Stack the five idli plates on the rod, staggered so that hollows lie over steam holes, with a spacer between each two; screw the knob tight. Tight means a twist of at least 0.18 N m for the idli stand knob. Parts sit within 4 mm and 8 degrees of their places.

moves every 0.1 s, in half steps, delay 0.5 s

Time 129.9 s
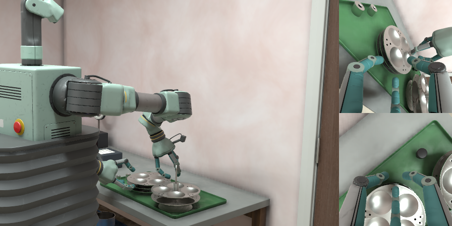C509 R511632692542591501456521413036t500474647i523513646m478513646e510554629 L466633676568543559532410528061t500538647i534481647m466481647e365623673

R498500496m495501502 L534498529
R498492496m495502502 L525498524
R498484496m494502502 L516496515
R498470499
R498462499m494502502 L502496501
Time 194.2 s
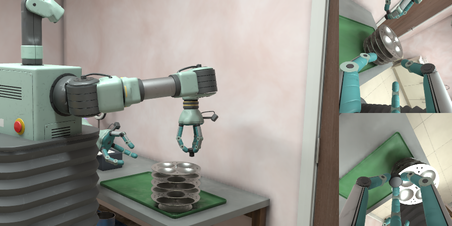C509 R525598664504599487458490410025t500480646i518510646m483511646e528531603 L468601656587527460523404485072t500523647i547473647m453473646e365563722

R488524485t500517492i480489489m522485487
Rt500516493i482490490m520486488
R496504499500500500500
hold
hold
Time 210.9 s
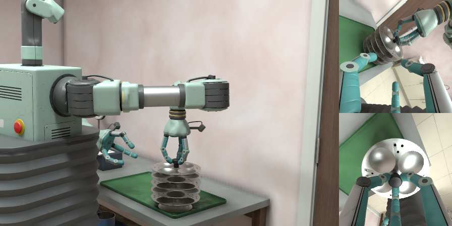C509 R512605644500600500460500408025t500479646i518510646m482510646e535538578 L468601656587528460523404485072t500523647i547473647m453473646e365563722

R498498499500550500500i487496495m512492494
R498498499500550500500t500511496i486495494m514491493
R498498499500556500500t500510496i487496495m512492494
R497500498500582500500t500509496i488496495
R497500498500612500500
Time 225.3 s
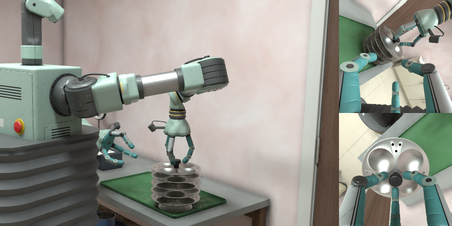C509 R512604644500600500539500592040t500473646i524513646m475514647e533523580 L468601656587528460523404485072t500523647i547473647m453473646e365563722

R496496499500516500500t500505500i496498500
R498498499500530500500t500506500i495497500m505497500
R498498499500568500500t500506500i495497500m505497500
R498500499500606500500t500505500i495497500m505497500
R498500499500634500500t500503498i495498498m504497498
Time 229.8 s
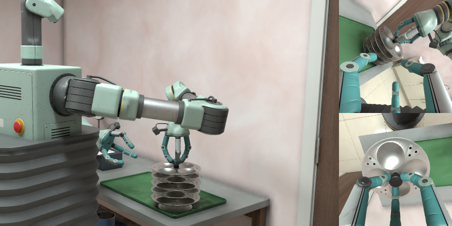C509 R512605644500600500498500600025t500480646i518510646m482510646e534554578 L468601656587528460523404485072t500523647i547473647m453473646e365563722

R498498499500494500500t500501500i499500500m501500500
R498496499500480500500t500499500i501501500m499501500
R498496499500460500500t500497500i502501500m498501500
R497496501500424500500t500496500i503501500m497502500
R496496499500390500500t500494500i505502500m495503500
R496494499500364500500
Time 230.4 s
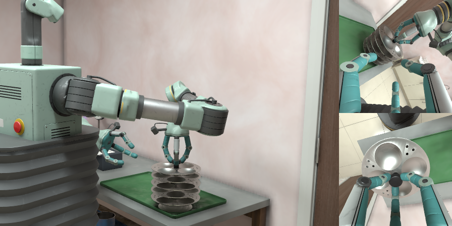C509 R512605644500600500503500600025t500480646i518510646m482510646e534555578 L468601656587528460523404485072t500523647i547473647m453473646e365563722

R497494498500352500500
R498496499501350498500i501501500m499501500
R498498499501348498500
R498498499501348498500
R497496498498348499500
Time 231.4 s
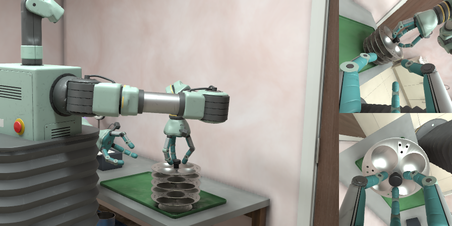C509 R512605644500600500401500515040t500472647i524514647m476514647e535546577 L468601656587528460523404485072t500523647i547473647m453473646e365563722

R497496498500348500500
R498496499501348498500
R497496498501348498500
R497498498501348498500
R496498499500348500500
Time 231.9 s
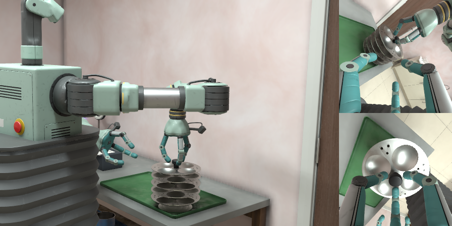C509 R512605644500600500437500423040t500472647i524514647m476514647e535540578 L468601656587528460523404485072t500523647i547473647m453473646e365563722

R497498501498348499500e496468514
R498496499498348499500
R498496499500348500500
R498496499500350500500
R497498498500350500500
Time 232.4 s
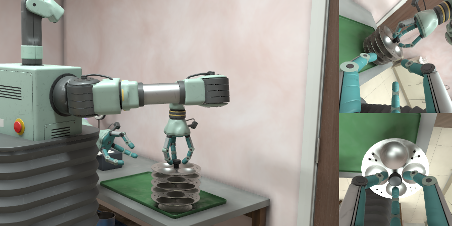C509 R512604644500600500535500406040t500472647i524514647m476514647e535535578 L468601656587528460523404485072t500523647i547473647m453473646e365563722

R498498499500350500500
R498498499500348500500
R498496499500348500500
R498496499501348498500
R497496501501356498500
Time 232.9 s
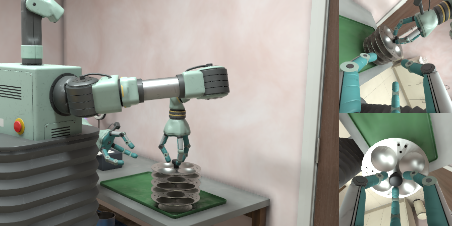C509 R511604644500600500598500483040t500472647i524514647m476514647e534529579 L468601656587528460523404485072t500523647i547473647m453473646e365563722

R497498498499394497500
R497498498498440499500
hold
R498498499500494500500
hold
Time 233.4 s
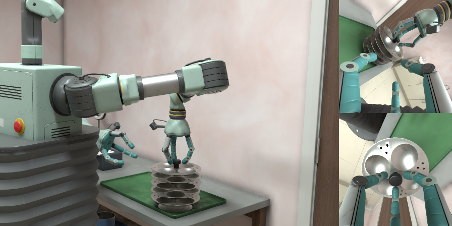C509 R512604644500600500565500576040t500472647i524514647m476514647e533525580 L468601656587528460523404485072t500523647i547473647m453473646e365563722

hold
R497496498500502500500t500505500i495498500m504498500
R497496498500506500500
R497496498500516500500t500505500i496497500m504498500
R498498499500532500500t500505500i496497500m504497500
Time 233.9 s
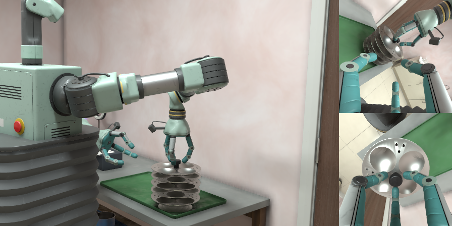C509 R512604644500600500534500594040t500472647i524514647m476514647e533523581 L468601656587528460523404485072t500523647i547473647m453473646e365563722

R498500499500568500500t500505500i496497500m504497500
R498500499500606500500t500505500i495497500m504497500
R498500499500634500500t500502499i496498498m503498498
R498500499500646500500t500507496i489495495m509494495
R498502499502652501500t500512494i483492491m515491492
R498500499502652501500t500513494i482492491m516490492e502520501
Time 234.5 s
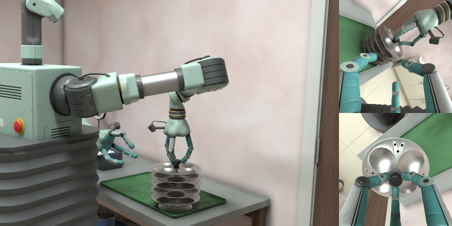C509 R512604644500600500540500592029t500478647i520511647m480512647e533523580 L468601656587528460523404485072t500523647i547473647m453473646e365563722

R498500499500652500500
R498500499500652500500
R498500499500654500500m515490492
R498500499500654500500
R498500499500654500500
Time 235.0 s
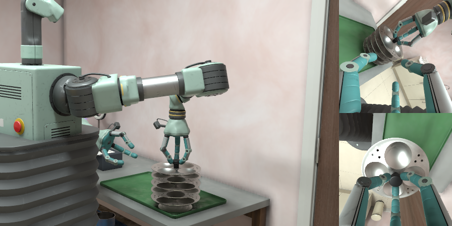C509 R511605644500600500595500532025t500480646i519509647m482511646e534527580 L468601656587528460523404485072t500523647i547473647m453473646e365563722

R499500497500652500500
R498500496500652500500
R498500496500648500500
R497500498500622500500
R498500499500592500500i481495491m513489492
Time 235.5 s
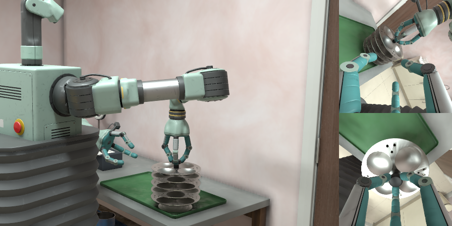C509 R511605644500600500575500434024t500480646i519509646m483511646e534531579 L468601656587528460523404485072t500523647i547473647m453473646e365563722

R497500498500568500500
R498500496500556500500
R498498499500486500500
hold
hold
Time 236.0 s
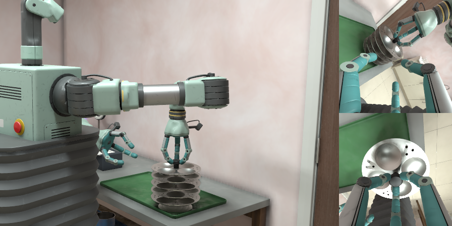C509 R512605644500600500484500401024t500480646i519508646m483511646e535537578 L468601656587528460523404485072t500523647i547473647m453473646e365563722

hold
hold
Rt500507497i490496496m509494496
R496496499t500501499i498499499m502499499
Rt500499500i501500500m499501500
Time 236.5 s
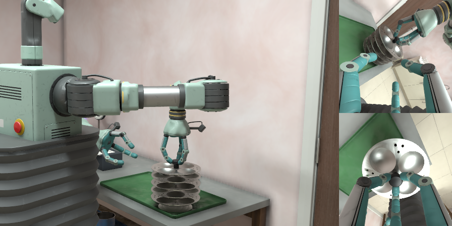C509 R512605644500600500465500406024t500480646i518509646m482510646e535538578 L468601656587528460523404485072t500523647i547473647m453473646e365563722

Rt500498500i502501500m498501500
Rt500497500i503502500m497502500
Rt500495500i504503500m496503500
Rt500495500i504503500
Ri503502500
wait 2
Rm500501500
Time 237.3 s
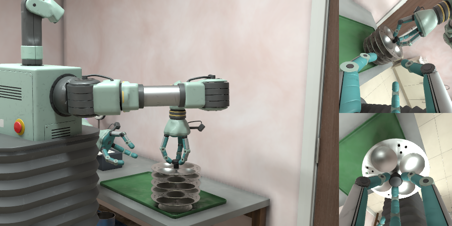C509 R512605644500600500470500405030t500477646i520511646m479511646e535537578 L468601656587528460523404485072t500523647i547473647m453473646e365563722

hold
hold
R497496498
hold
hold
R498496499
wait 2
R500496500500502500500t500504500i496497500m504498500
R500496500501506498500
R500496500501516498500t500504500m504498500
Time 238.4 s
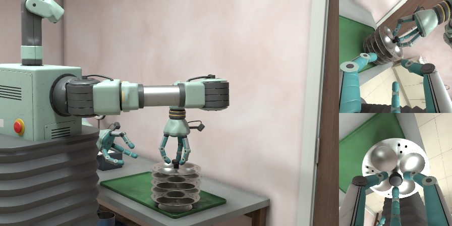C509 R511604644500600500470500405039t500473646i524514647m476514646e535537578 L468601656587528460523404485072t500523647i547473647m453473646e365563722

R498496499501526498500t500504500i496498500m504498500
R498498499500538500500t500504500i496498500m504498500
R498500499500546500500t500504500i496498500m501499500
R498502499500552500500t500504500i499500500m499500500
R498502499500554500500t500503499i494498498m505496498
R498502499500554500500t500510495i485493492m515490492
R497502498500554500500t500516491i476488486m523485486
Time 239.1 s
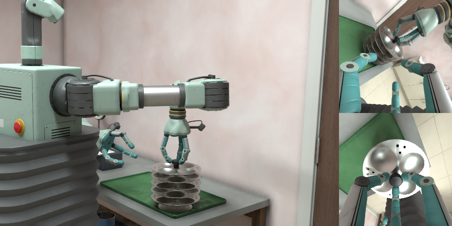C509 R512604644500600500464500407030t500477646i520511647m480512646e535538578 L468601656587528460523404485072t500523647i547473647m453473646e365563722

R497502498500554500500t500517491i474489485m524484485
R497500498500556500500m522483486
R499500497500556500500i472493486m520482487
R499500497500554500500i472494486
R499500497500544500500i471495486m518481487
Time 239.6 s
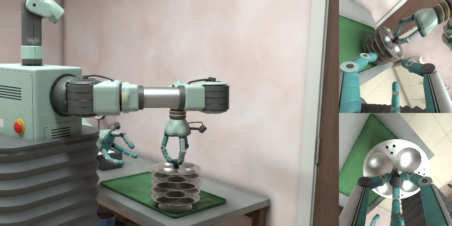C509 R512605644500600500435500424025t500481646i519509647m482513646e535540578 L468601656587528460523404485072t500523647i547473647m453473646e365563722

R498500499500532500500
R498500499500524500500
R497500498502520501500i471496486m518480487
R497500498502520501500
R497500498500520500500i470497486m518479487
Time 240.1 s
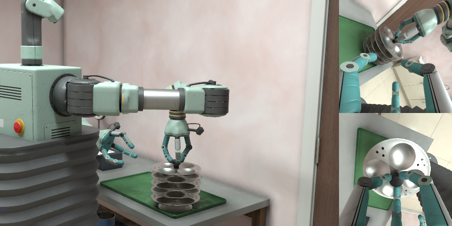C509 R512605644500600500412500453024t500482645i520506646m485514646e535542578 L468601656587528460523404485072t500523647i547473647m453473646e365563722

R498500499500520500500
R498500499500518500500i470498485m517478486
R498498499500498500500
Ri469499485
hold
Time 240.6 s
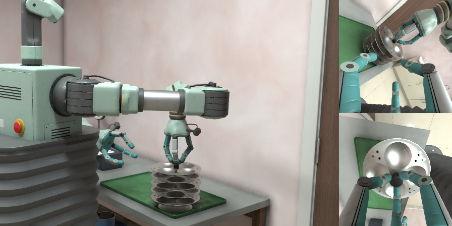C509 R512605644500600500405500470024t500482645i520506646m485514646e535543578 L468601656587528460523404485072t500523647i547473647m453473646e365563722

hold
hold
Rt501513493i475496488m517484489
R497498501500504500500t500505498i491498497m506493497
R497498501500506500500t500499500i501500500m499500500
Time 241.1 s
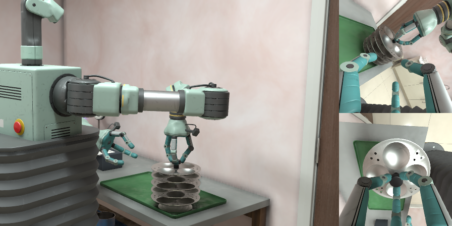C509 R512605644500600500403500475024t500482645i519507646m483513646e535544578 L468601656587528460523404485072t500523647i547473647m453473646e365563722

R497494501t500498500i501501500m498501500
R497480501501502498500t500497500i502503500m497501500
R495462497501498498500t500496500i502503500m496501500
R485438486t500488500i509508500m490504500
R474424471500498500500t500481501i515511500m484507500
R457420455i513510500
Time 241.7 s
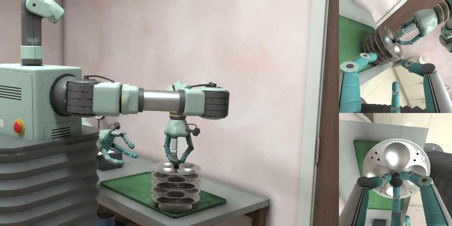C509 R512605644500600500403500474026t500481646i520507646m483513646e535543578 L468601656587528460523404485072t500523647i547473647m453473646e365563722

R448428444t500490500
R450444446t500496500i503503500
R459458454m498500500
R474474471
hold
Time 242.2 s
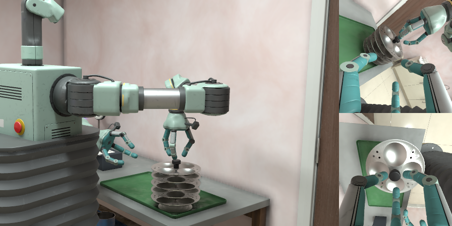C509 R511597643501600500403501474047t500468646i528514647m473517646e535540577 L468601656587528460523404485072t500523647i547473647m453473646e365563722

hold
hold
hold
hold
hold
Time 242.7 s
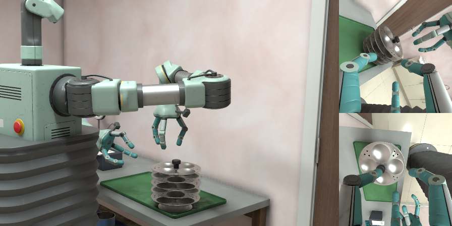C509 R502586633501600500403501474067t500458647i536521647m464521646e535534572 L468601656587528460523404485072t500523647i547473647m453473646e365563722

hold
hold
hold
hold
hold
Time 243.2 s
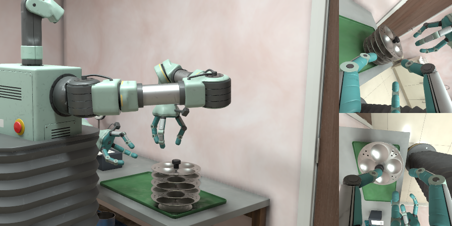C509 R502586633500600500403500474067t500458647i536521647m464521646e535534572 L468601656587528460523404485072t500523647i547473647m453473646e365563722

hold
hold
hold
hold
hold
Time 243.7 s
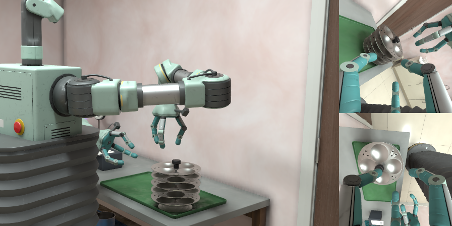C509 R502586633500600500403500474067t500458647i536521647m464521646e535534572 L468601656587528460523404485072t500523647i547473647m453473646e365563722

done
